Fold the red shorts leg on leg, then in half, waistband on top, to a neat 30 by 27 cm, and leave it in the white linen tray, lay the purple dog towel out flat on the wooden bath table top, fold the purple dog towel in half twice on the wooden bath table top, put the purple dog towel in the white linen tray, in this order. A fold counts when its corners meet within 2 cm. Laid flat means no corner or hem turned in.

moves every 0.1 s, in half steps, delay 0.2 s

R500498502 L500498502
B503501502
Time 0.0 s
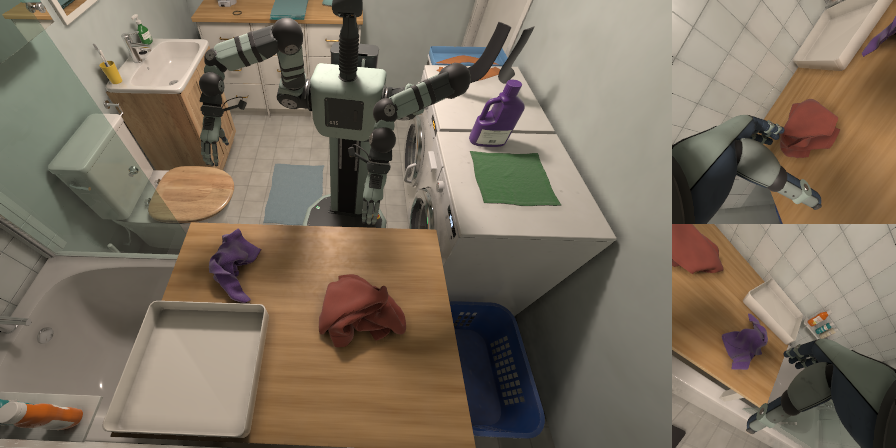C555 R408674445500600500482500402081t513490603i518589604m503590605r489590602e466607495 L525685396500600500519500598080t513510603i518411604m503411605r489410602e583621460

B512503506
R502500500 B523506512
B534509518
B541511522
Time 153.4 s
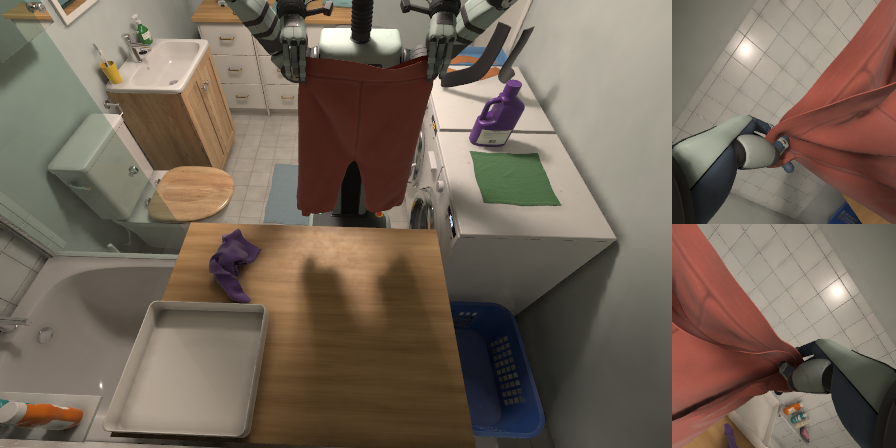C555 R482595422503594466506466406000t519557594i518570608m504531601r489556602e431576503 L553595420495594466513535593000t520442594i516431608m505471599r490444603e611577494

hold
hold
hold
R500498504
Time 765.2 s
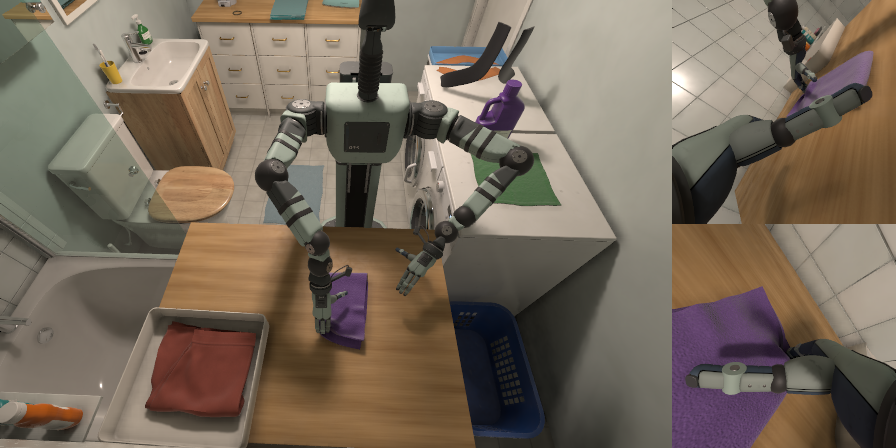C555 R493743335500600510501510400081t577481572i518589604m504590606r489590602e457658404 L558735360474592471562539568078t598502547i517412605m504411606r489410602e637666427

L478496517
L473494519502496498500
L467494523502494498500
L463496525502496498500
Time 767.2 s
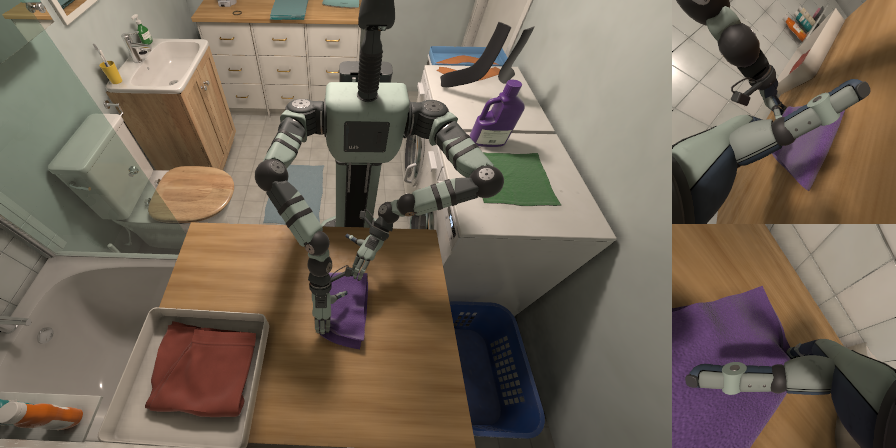C555 R493743335500600510501510400081t577481572i518589604m504590606r489590602e457658404 L518735375485596476550528582078t598502546i517412605m504411606r489410602e603667404

R500500504 L460506507502494498500
L462506505502494498500
L468508505502494498500
R500500502 L476510505502496498500
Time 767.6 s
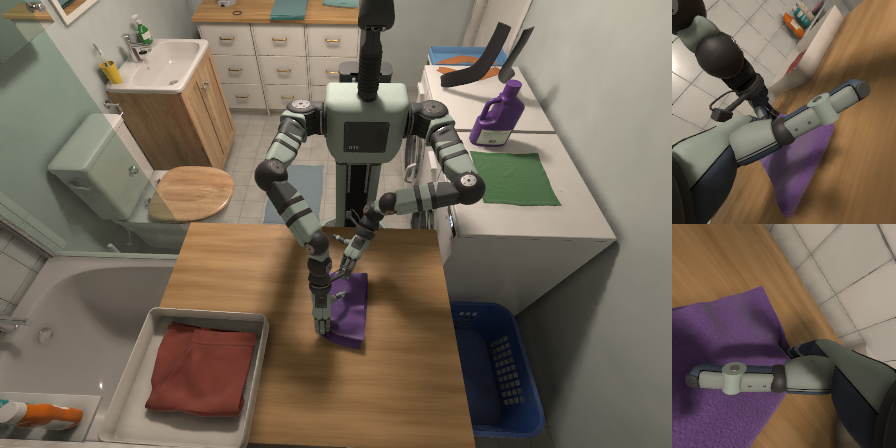C555 R493743335500600510501510400081t577481572i518589604m504590606r489590602e457658404 L509737376487596477548526584078t598502546i517412605m504411606r489410602e591669401

R502502502 L482516503502498500500
L486526500
R502502502 L490534500
R500502502 L492534500
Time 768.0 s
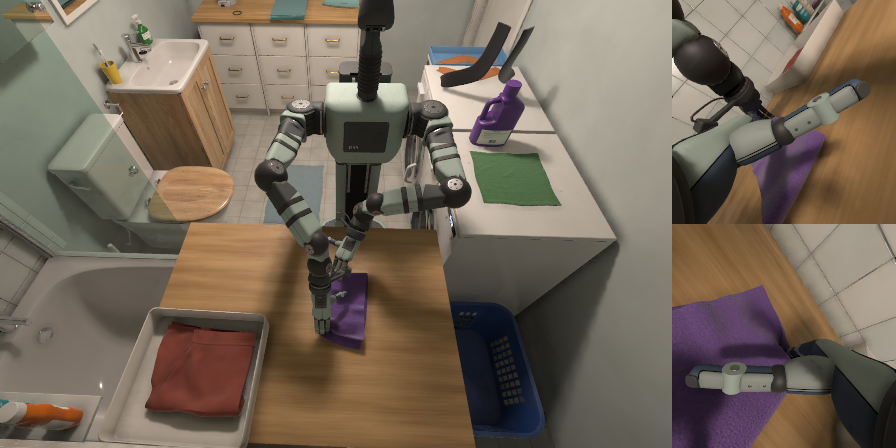C555 R493744335500600510501510400081t577481572i518589604m504590606r489590602e457658404 L503740376488597478545525586078t598502546i517412605m504411606r489410602e585672400

R500502504 L496526500e496516502
L498518500
hold
R500500502 L500500502
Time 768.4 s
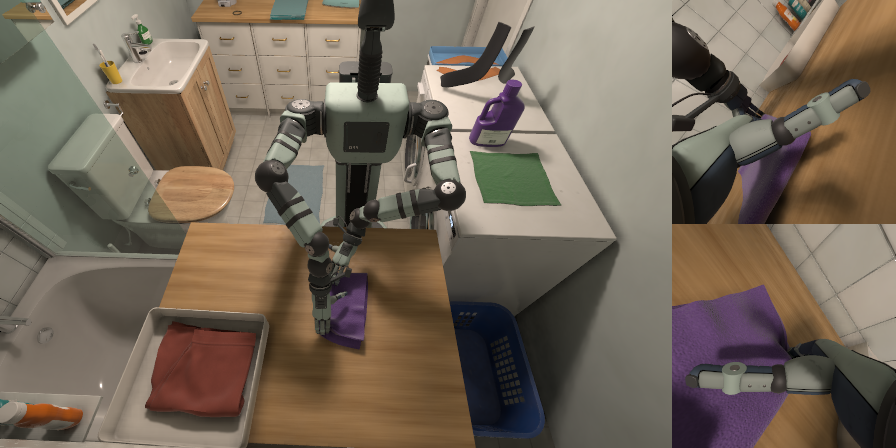C555 R493744335500600509501509400081t577481572i518589604m504590606r489590602e457658404 L502747375488597478545525586078t598502546i517412605m504411606r489410602e583675401

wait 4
L502500502
hold
L502498502
hold
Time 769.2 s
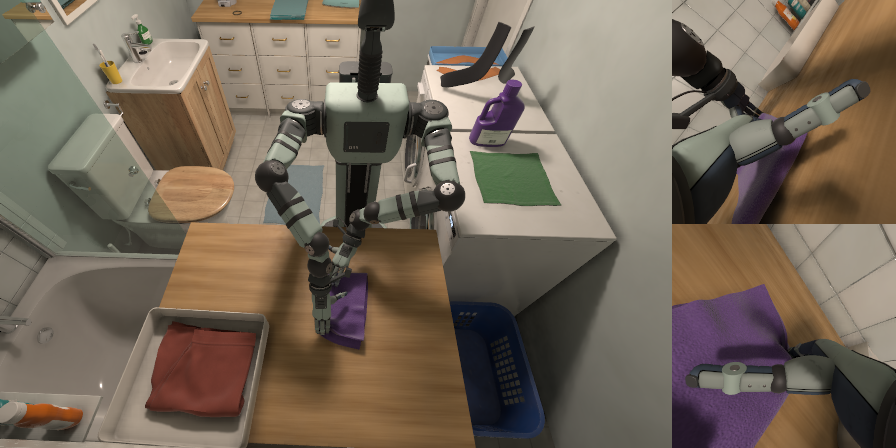C555 R493745335500600509501509400081t577481572i518589604m504590606r489590602e457658404 L502748375488597478545525586078t598502546i517412605m504411606r489410602e583675401

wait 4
R500500504 L502500502
R500502504 L502502502
R500504502 L500502502
R502504502 L500502502
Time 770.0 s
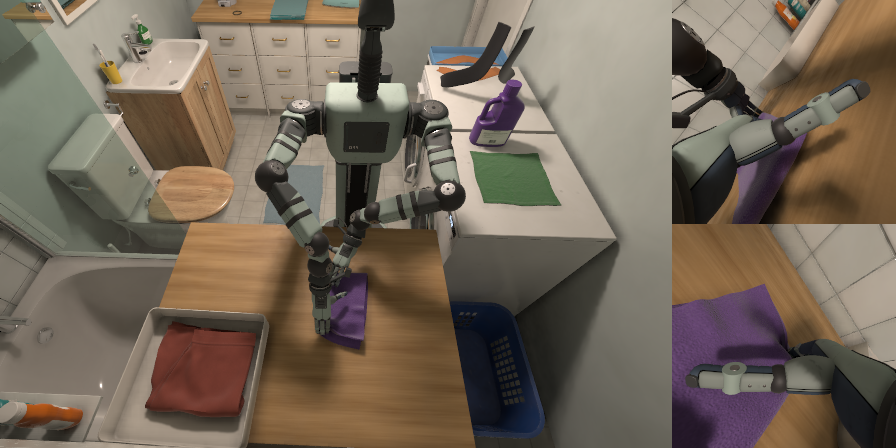C555 R493745335500600509501509400081t577481572i518589604m504590606r489590602e457658404 L502748375488597478546525585078t598502546i517412605m504410606r489410602e584675401

hold
hold
L500500502
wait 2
R500502504
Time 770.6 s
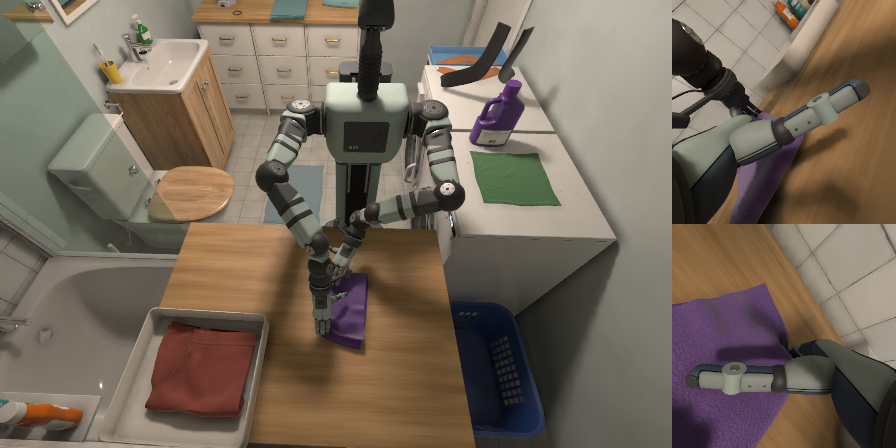C555 R493745335500600509501509400081t577481572i518589604m504590605r489591602e457659404 L502748375488597478545525585078t598502546i517412604m504410606r489410602e583675401

R500504504 L502500504
L502500506
L500500508
L500500508
L500498510
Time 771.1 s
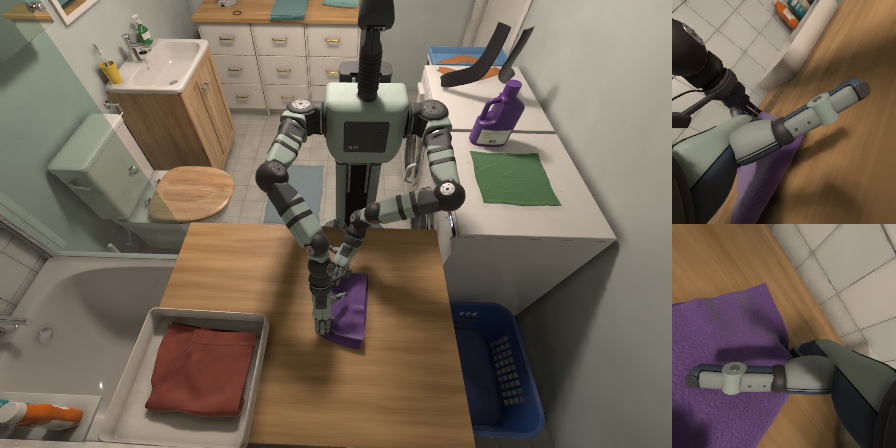C555 R493745335500600509501509400081t577481572i518589604m504590605r489591602e457659404 L502749376488597478545525585078t598502546i517411604m504410605r489409602e583675401

L500498510
L500500510
L500500510
L502500512
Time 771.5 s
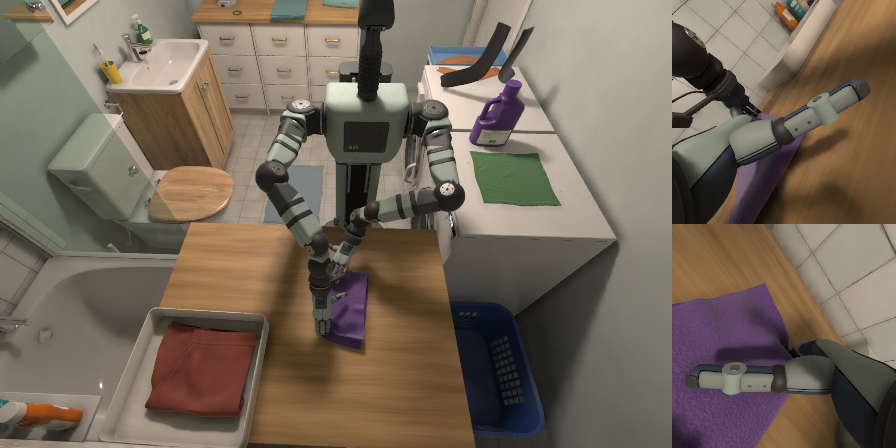C555 R493745335500600509501509400081t577481572i518589604m504590605r489591602e457659404 L502748378488597478545525586079t598502546i517411604m504410605r489409602e583676401

L502500512
L500500510
L500498506
L500498506
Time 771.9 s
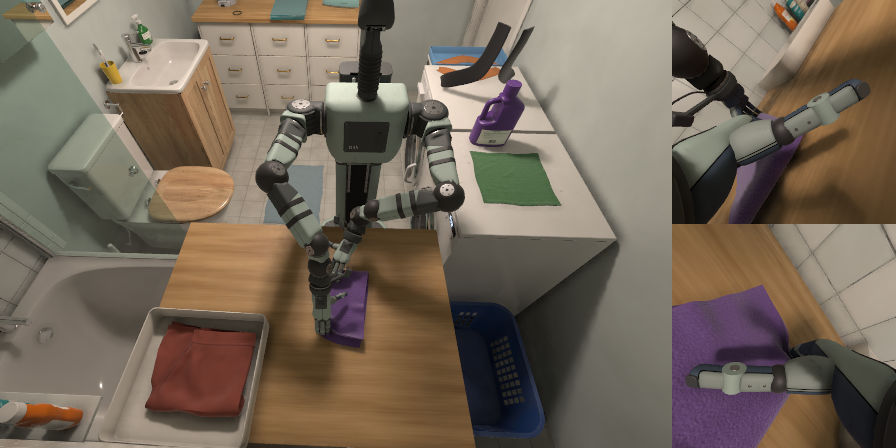C555 R493745335500600509501509400081t577481572i518589604m504590605r489591602e457659404 L502749380488597478545525585079t598502546i517411604m504409605r489409602e583676401

hold
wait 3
L500498504
L500498508
L500498510
